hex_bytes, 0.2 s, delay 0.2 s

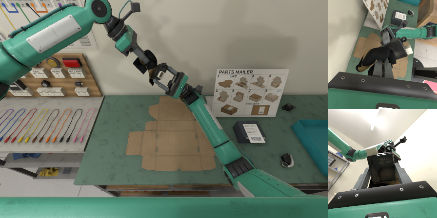R -12 343 470, -73 -68 -5, 45 -53 72, 63. L -68 296 497, 61 79 4, 8 -1 -100, 3. Base. Head 0 50. Camera 738, 0 77 64, 100 0 0

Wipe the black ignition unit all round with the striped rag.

8058017FD80080080083081180684A800800800FA2800800800800800
